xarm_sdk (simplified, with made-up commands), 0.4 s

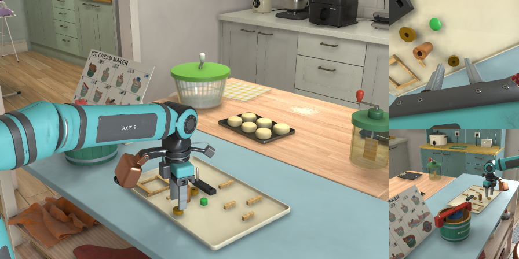R 524 -20 48, 0 0 -100, -50 -86 0, 45. Camera -324 -693 691, 75 54 -38, 58 -81 -1
arm.set_servo_cartesian([523.7, -20.1, 47.5, -179.9, 0.2, -30.2])
arm.set_gripper_position(349)

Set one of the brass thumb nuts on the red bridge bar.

arm.set_servo_cartesian([524.1, -17.9, 46.6, -179.9, 0.2, -30.2])
